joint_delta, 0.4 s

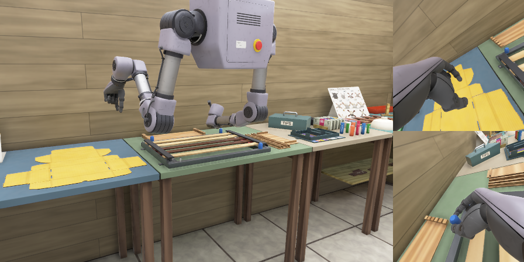R joints -5 -4 84 -60 -43 147, 512 -330 102, 84 4 -54, -5 -99 -14, 9, tips 14 29 124, 22 60 126, 5 45 62, -12 43 55, -28 40 51. L joints 1 11 134 9 -97 8, 429 299 259, 0 0 -100, -100 -1 0, 26, tips 15 -18 124, 23 -75 125, 5 -43 74, -11 -40 66, -27 -38 59. Torso joints 731. Base. Camera -861 828 462, 77 -59 -22, -61 -79 0

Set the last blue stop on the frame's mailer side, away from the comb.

R500502501502501499491t505520494i498480492m500500500r500500500l500500500 L501496499497500497501t500500500i500500500m500500500r500500500l500500500 B393544597
